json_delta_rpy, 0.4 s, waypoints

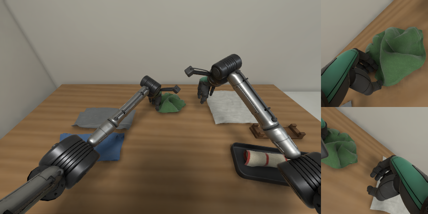R 597 -186 982, 0 -1 -100, 100 -7 0, 22, tips 15 28 124, 21 65 125, 4 65 126, -13 65 122, -28 67 109. L 663 15 882, 1 0 -100, -100 7 -1, 29, tips 15 -25 124, 21 -69 125, 4 -69 125, -13 -69 121, -28 -71 109. Base. Head 0 35. Camera 129 0 1336, 76 0 -65, 0 -100 0

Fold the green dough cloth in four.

{"right": {"grip": 0.22, "thumb": {"thumb_x": 0.0, "thumb_y": 0.3, "thumb_z": -0.3}, "index": {"index_x": -0.2, "index_y": -0.6, "index_z": 0.1}, "middle": {"middle_x": 0.1, "middle_y": 0.3, "middle_z": -0.4}, "ring": {"ring_x": 0.0, "ring_y": 0.1, "ring_z": 0.0}, "little": {"little_x": 0.0, "little_y": 0.2, "little_z": 0.0}}, "left": {"position": {"x": 0.3, "y": -0.1, "z": -7.2}, "thumb": {"thumb_x": 0.1, "thumb_y": 0.2, "thumb_z": 0.0}, "index": {"index_x": 0.0, "index_y": -0.1, "index_z": 0.0}, "middle": {"middle_x": 0.0, "middle_y": 0.8, "middle_z": 0.0}, "ring": {"ring_x": 0.0, "ring_y": -0.1, "ring_z": 0.0}, "little": {"little_x": 0.1, "little_y": -0.2, "little_z": 0.0}}, "base": {"forward": 0.0, "left": -0.1, "turn_left": 0.0}, "head": {"pan": 0.1, "tilt": 0.0}}
